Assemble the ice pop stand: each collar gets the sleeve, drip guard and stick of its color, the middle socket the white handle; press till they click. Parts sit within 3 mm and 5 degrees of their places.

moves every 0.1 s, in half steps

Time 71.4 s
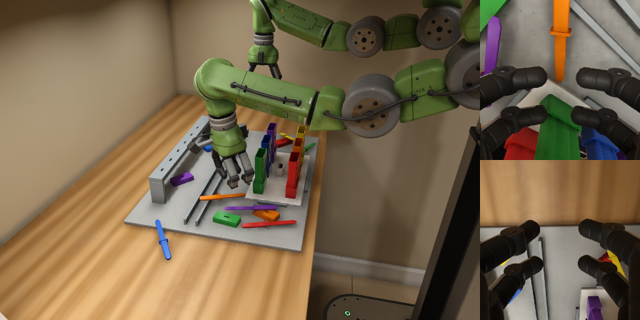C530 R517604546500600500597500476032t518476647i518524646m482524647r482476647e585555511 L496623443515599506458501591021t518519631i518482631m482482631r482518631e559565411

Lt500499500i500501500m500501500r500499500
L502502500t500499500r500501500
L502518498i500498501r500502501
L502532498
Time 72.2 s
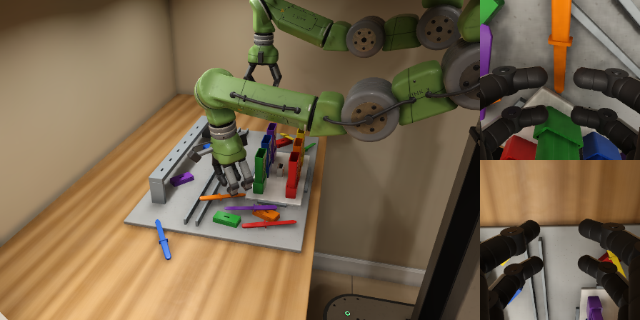C530 R517604546500600500597500476032t518476647i518524646m482524647r482476647e585555511 L496629443515599506458501591019t518517631i518482630m482483631r482517631e559566411

L504512499502500502500
L504526501
L504528501
L504522499
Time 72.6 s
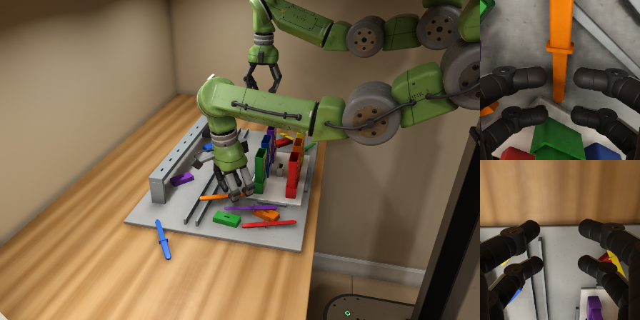C530 R517604546500600500597500476032t518476647i518524646m482524647r482476647e585555511 L496634443514599507458500591019t518517631i518482630m482483631r482517631e560568411

hold
L502502500
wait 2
Lt500497500i500503500m500503500r500497500
Lt500495500i500505500m500505500r500495500
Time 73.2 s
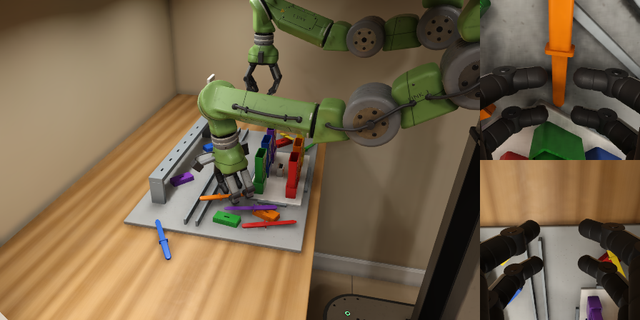C530 R517604546500600500597500476032t518476647i518524646m482524647r482476647e585555511 L497635443514599507458499591018t518517631i518483631m482483631r482517631e560569411

Lt500495500m500505500r500495500
Lt500496500i500505500m500505500r500495500
Lt500497500i500505500m500505500r500495500
Lt500497500i500505500m500505500r500495500
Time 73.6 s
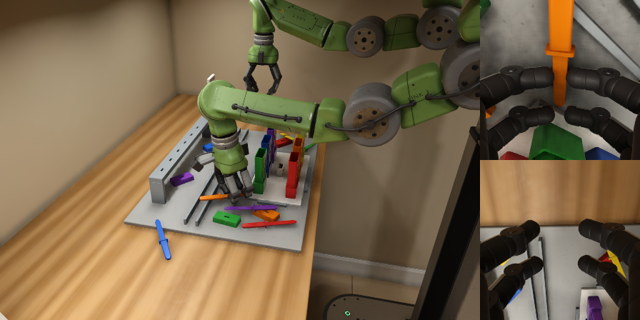C530 R517604546500600500597500476032t518476647i518524646m482524647r482476647e585555511 L496635443514599507458499591008t518512631i518488631m482489631r482511631e560569411

Lt500502500i500499500m500505500r500495500
Lm500505500r500495500
Lt500498498i500504497m500502498r500498498
Lt500495498i500508497m500504497r500496497
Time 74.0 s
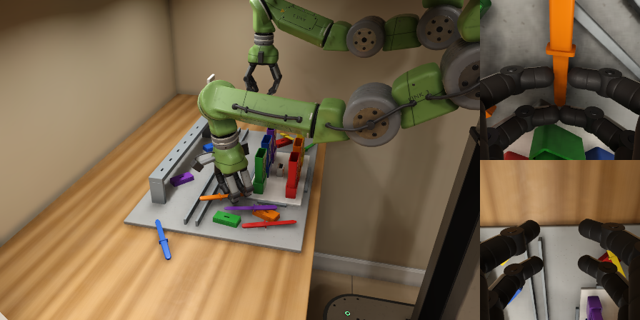C530 R517604546500600500597500476032t518476647i518524646m482524647r482476647e585555511 L497635443514599507458499591009t518513631i518488631m482493631r482507631e560569411

L502494498t500494498i500508497m500505496r500495496
L502470498502500498500t500496499m500504498r500497498
L501446494t500496498m500504498r500496498
L504432472503500493500t500496497i500508495m500504497
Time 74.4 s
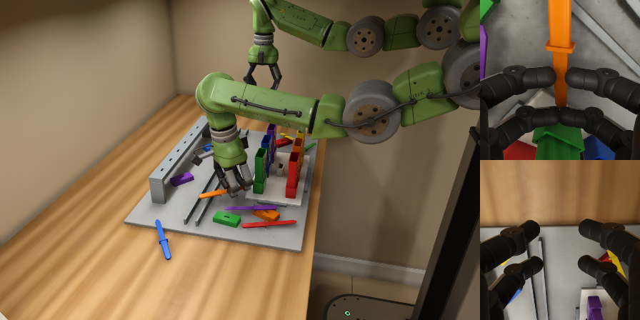C530 R517604546500600500597500476032t518476647i518524646m482524647r482476647e585555511 L496629443515599508458499591006t518511631i518489631m482494630r482506629e560567411

L507436447504500489500t500494497i500510495m500506497r500494497
L509472420505500487500
L512514401505500487500t500493496i500511494m500508496r500493496
L514534395505500485500i500512493r500492496
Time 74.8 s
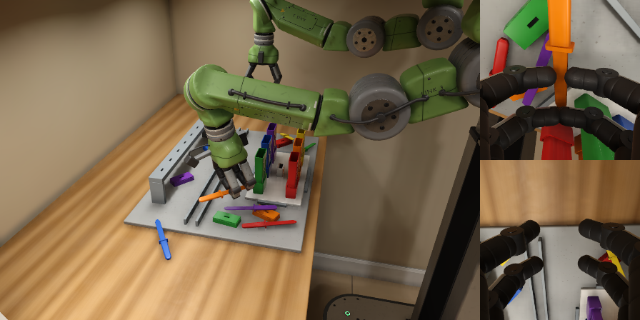C530 R517604546500600500597500476032t518476647i518524646m482524647r482476647e585555511 L498622427523597512458499591005t518511631i518489632m482494630r482506629e560563405

L512538395505502487500t500492495i500513492m500509495r500491495
L511536399504502489500i500514491m500510494r500490494
L513534407502500489500t500491495i500515491
L511528420502500491500t500491494i500515490m500511493r500489493
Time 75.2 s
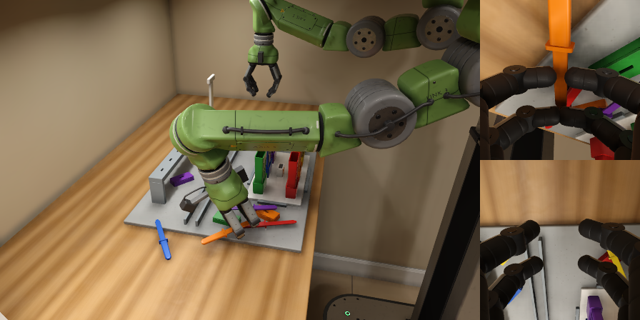C530 R517604546500600500597500476032t518476647i518524646m482524647r482476647e585555511 L501630405532593515458500591005t518511631i518489631m482494630r482506630e557563398

L511524436i500516490
L507522464
L504520489t500493496i500512493m500508496r500492496
L502514500t500495497i500508495m500504497r500496497
